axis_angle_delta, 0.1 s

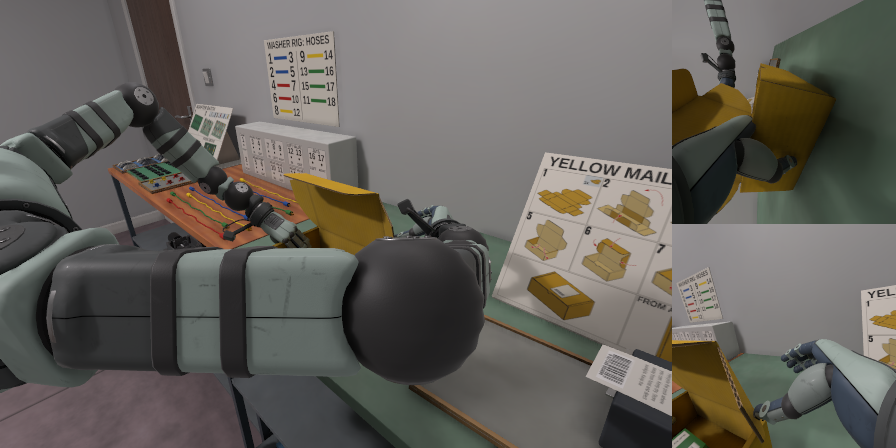R 615 -158 1014, 5 89 -46, 98 5 22, 66, tips 12 2 105, 18 80 106, 3 81 105, -10 82 102. L 535 120 878, 43 -18 -88, -2 98 -21, 3, tips 10 -34 102, 17 -49 105, 3 -50 105, -11 -52 102. Base. Camera 109 -563 1317, 57 71 -41, 76 -65 -6

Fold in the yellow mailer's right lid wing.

right position: -1.2 1.8 -0.5; rotation: -0.04 1.00 -0.02 3.3; gripper: 7.2; thumb: 0.0 -0.5 -0.1; index: 0.0 -0.1 0.0; middle: 0.0 -0.1 0.0; ring: 0.0 0.0 0.0
left position: -0.1 0.3 -1.9; rotation: 0.72 0.67 0.17 1.0; gripper: 0.0; thumb: 0.9 -3.6 -2.5; index: -0.1 2.3 -1.2; middle: 0.1 1.3 -0.6; ring: 0.1 0.7 -0.2
base: 0.0 0.0 0.0
